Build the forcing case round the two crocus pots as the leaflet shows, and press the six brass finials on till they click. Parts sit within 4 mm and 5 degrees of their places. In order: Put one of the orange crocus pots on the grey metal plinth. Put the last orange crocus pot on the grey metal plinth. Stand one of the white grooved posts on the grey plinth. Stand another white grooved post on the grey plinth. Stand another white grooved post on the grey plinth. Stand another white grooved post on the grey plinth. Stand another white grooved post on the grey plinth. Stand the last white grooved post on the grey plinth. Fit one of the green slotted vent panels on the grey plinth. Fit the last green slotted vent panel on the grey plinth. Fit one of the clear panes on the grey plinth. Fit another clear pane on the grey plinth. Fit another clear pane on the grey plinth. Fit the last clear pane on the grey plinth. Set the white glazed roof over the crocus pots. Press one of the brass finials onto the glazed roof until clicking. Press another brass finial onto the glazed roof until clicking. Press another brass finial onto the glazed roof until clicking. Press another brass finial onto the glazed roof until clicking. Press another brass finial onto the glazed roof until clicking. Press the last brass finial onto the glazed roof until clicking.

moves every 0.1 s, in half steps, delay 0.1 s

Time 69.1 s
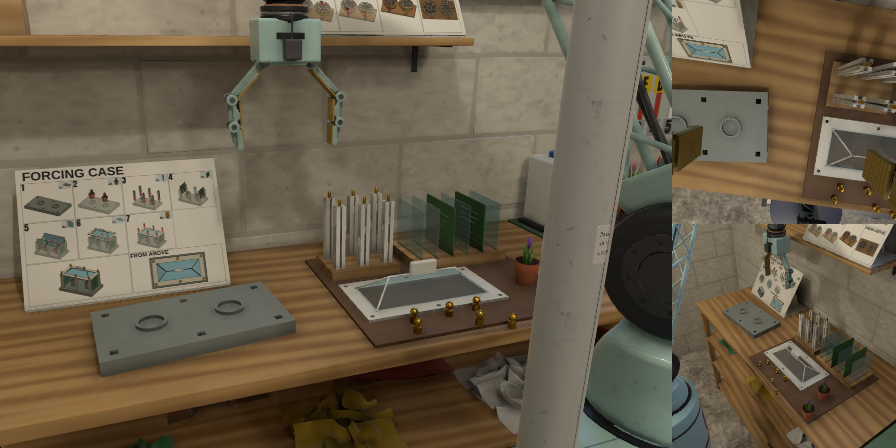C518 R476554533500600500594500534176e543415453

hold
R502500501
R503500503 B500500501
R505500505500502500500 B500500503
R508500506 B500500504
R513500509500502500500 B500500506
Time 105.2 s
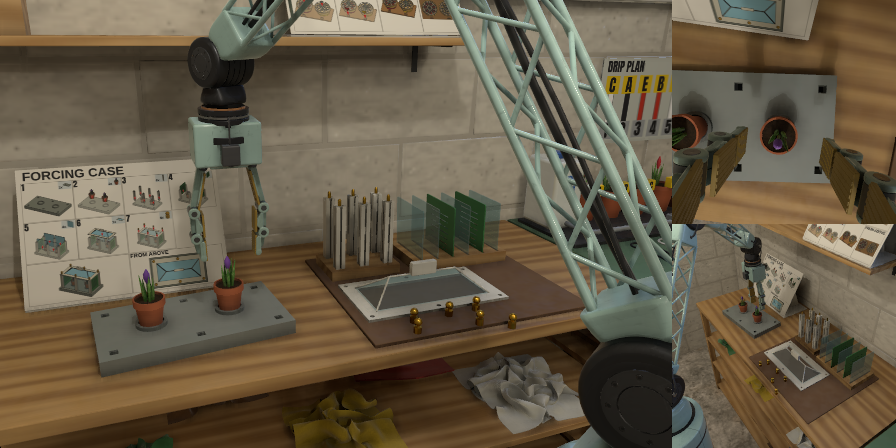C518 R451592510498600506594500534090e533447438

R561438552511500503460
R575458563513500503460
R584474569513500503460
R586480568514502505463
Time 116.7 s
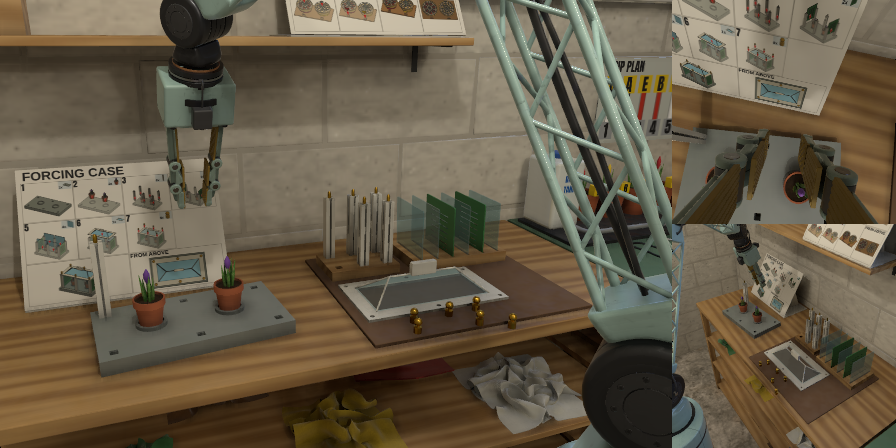C518 R437573519485594531591501541038e536443429

R604496549501506496500
R606498549
R604498549499504498500
R603498547499504498500
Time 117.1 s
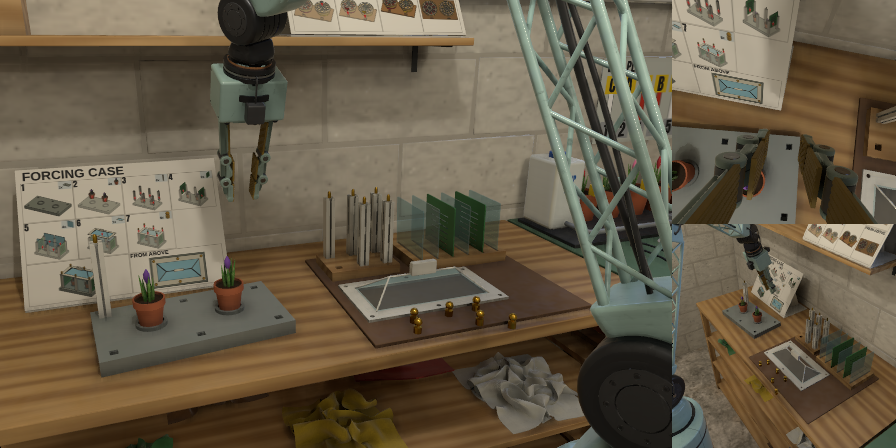C518 R459573529485594531592501539038e547440430

R604498549501506498500
R604498549
R606498549501504496500
R606498549501504496500
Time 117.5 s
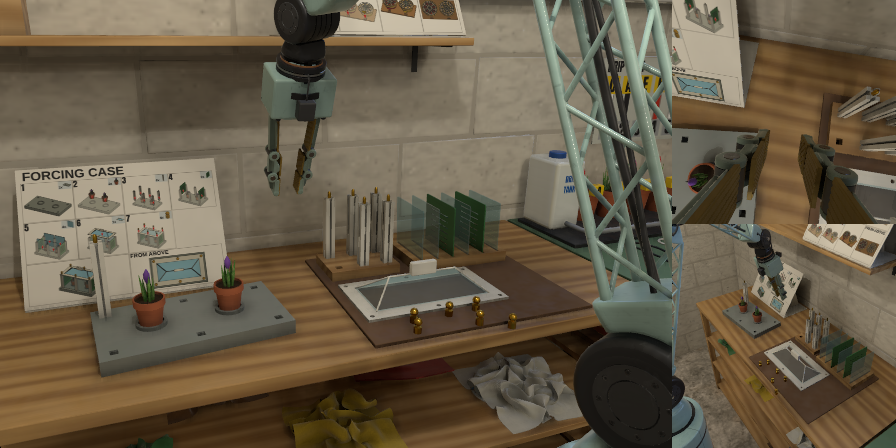C518 R481572539486594531593502537038e557437431

R603500547501504496500
R603502547501504498500
R603502547501504498500
R601506548501504496500
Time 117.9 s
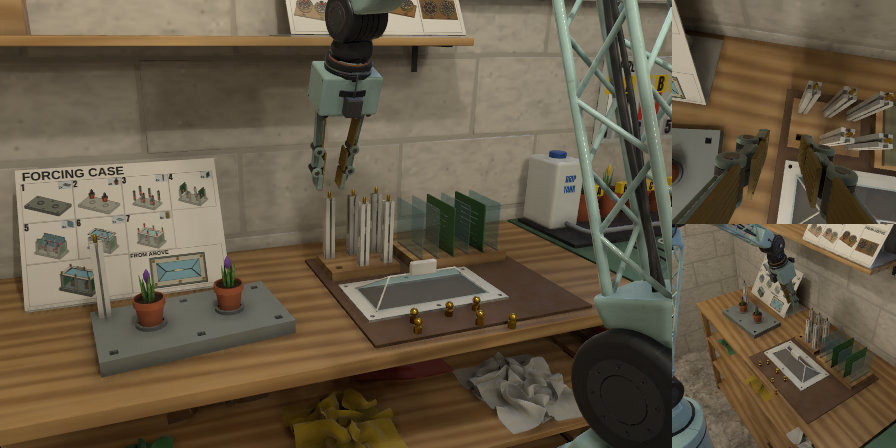C518 R502573549486594532593502536038e565436432

R593514546501504496500
R570530539
R545540531
R519540524
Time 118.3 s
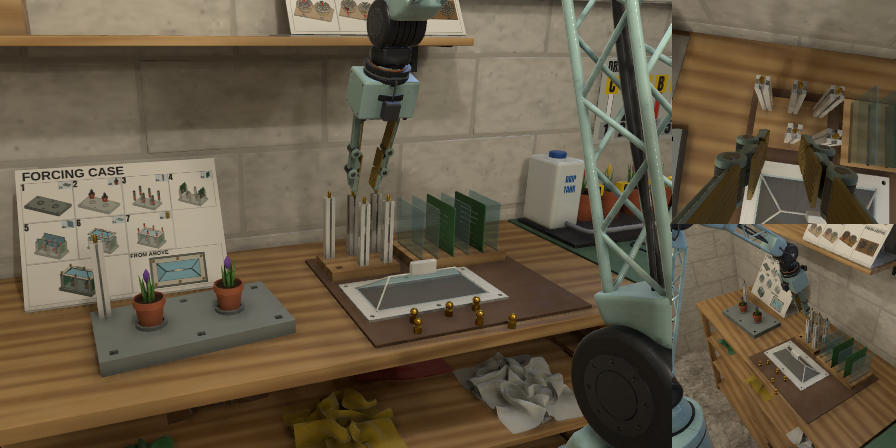C518 R518578557487594531594502534038e569437437

R504532515
R498518507
hold
hold
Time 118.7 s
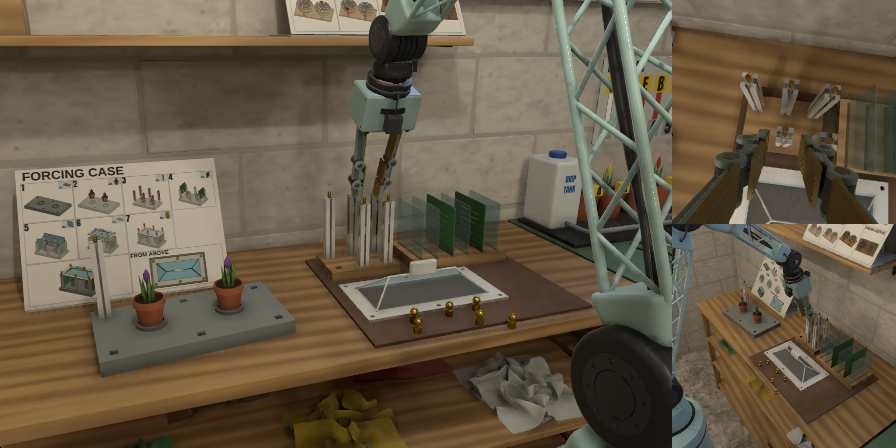C518 R518582559488594532594500534038e568439441

hold
hold
R499512504
R497526511
R494546518
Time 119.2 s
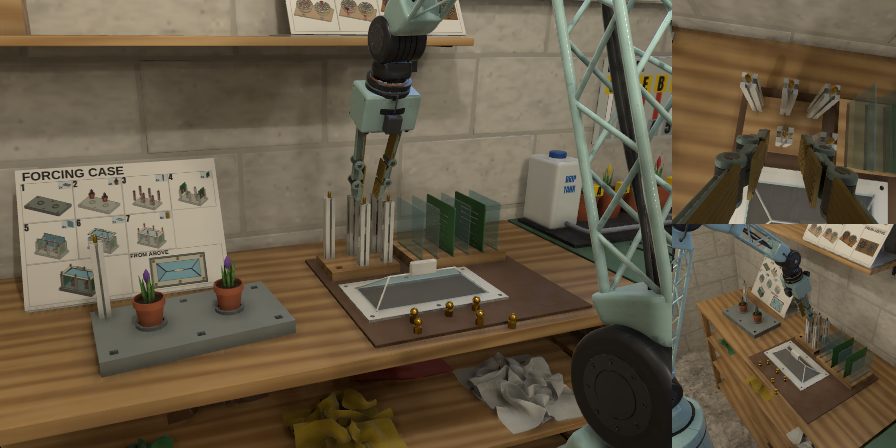C518 R518583559488594532594500534038e567439443

R493556520
R494550516
R495536512
R499514504
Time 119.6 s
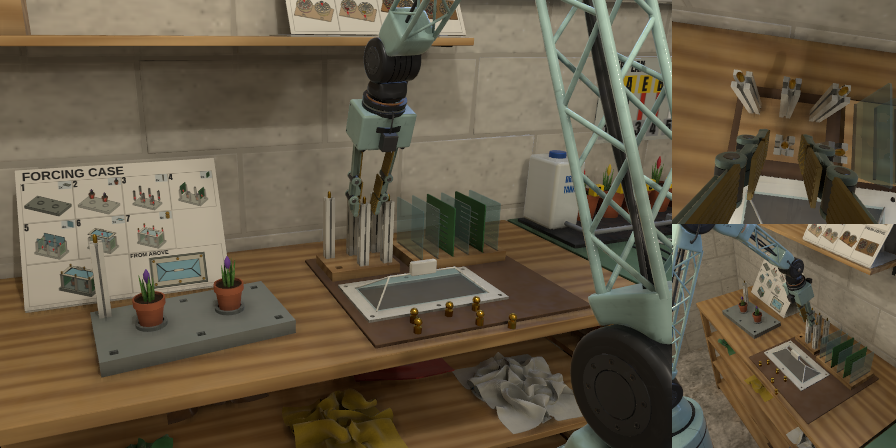C518 R517594563489594532594500534038e564443450

hold
hold
R500500500500500500462
hold
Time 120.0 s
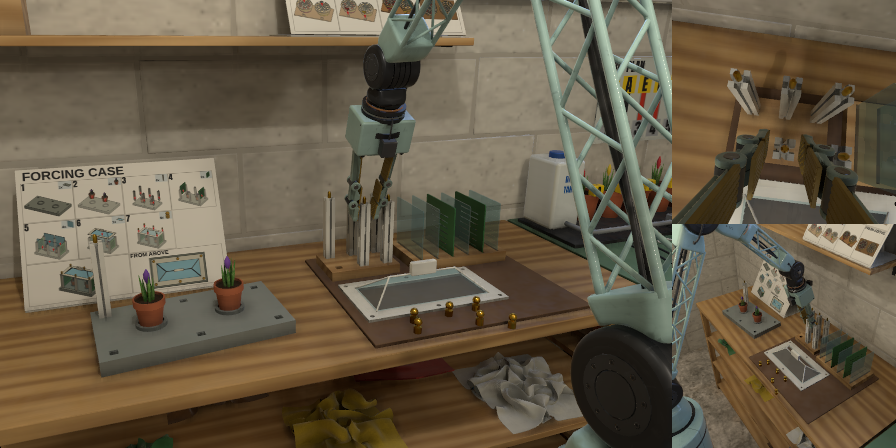C518 R517595564488594532594500534038e563443451

R500500500
hold
hold
hold
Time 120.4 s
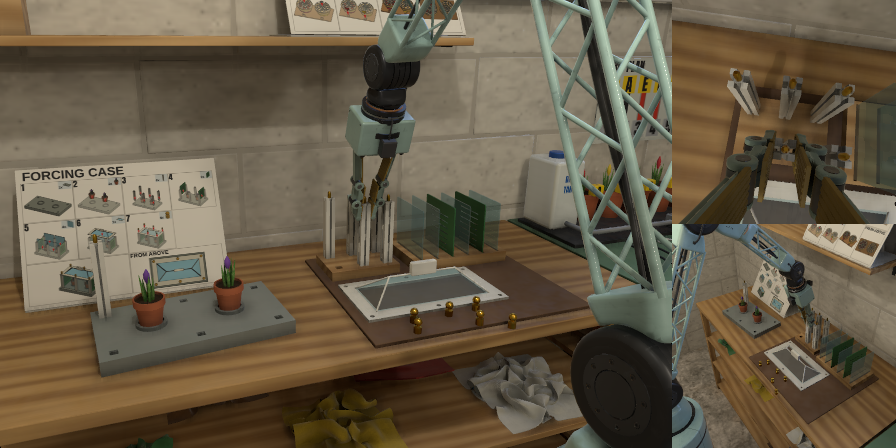C518 R517595564489594532594500534021e563443451

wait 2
R500486500
R500470500
R499444498
R495428497
R481424491
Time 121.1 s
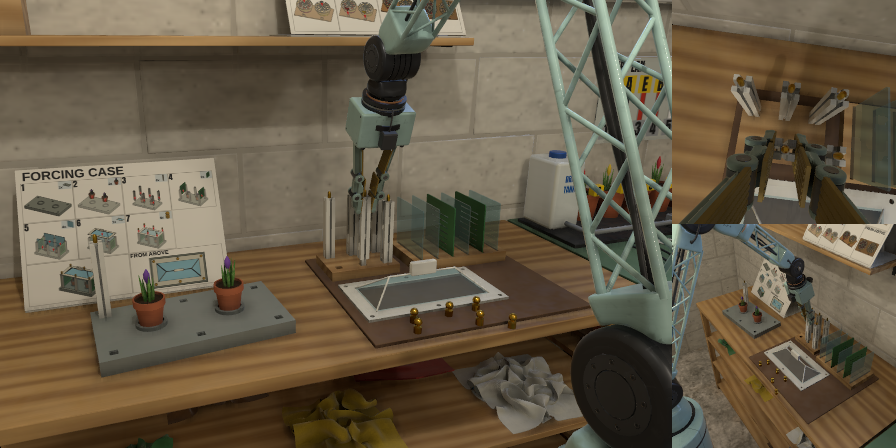C518 R516587564488594532594500534021e566441445

R462436483
R435456472500498500500
R414468456
R400484450500496500500
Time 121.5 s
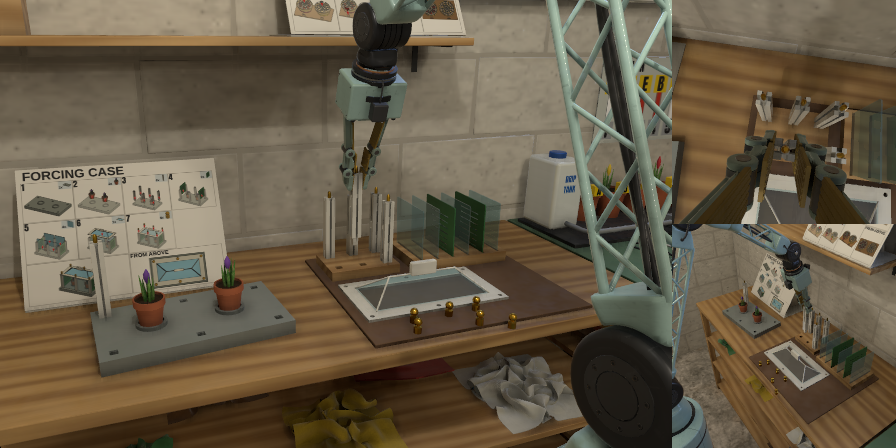C518 R507575559489594532594500534021e563439439

R397494448
R397502446499494502500
R399506446499494504500
R399504446499494504500
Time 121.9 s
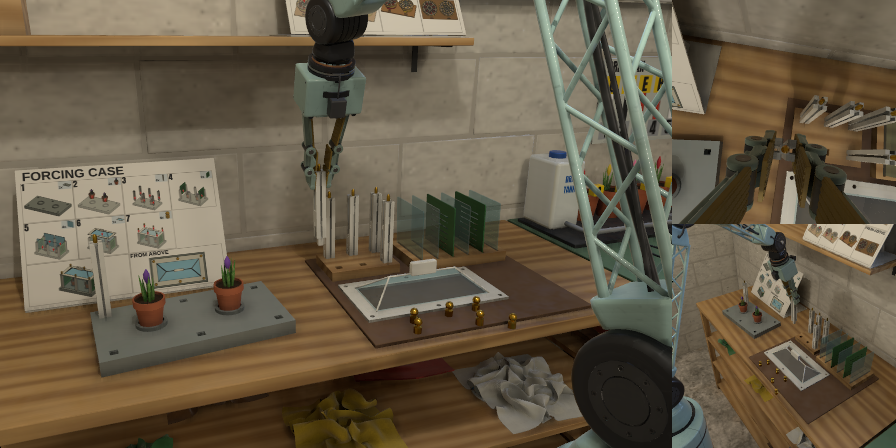C518 R486574548489594532593498536021e555439435

R397504446497494505500
R396506445497494503500
R398506444499494502500
R398506444499494502500
